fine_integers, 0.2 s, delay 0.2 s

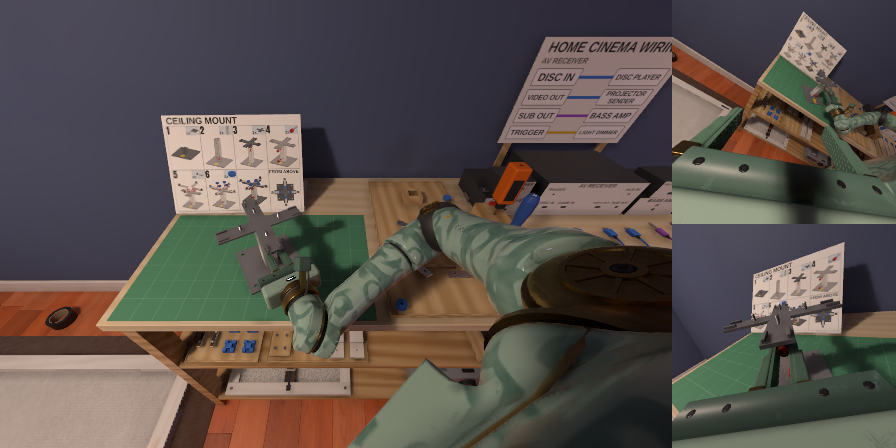R 512 -179 111, 99 -15 -3, -15 -99 1, 14. L 292 367 317, 67 -56 -49, -46 -83 32, 110. Base. Head -40 43. Camera 140 -53 532, 57 -47 -68, -64 -77 0
51160,-17906,11057,21785,-1573,21065,1393,29178,36700,31696,23041,-3809,11825,11000,0,0,0,-6894,7426

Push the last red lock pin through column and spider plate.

52153,-18088,11014,21793,-1573,21065,10,29179,36698,31697,23041,-3809,11824,11000,-1,4,4,-6891,7427
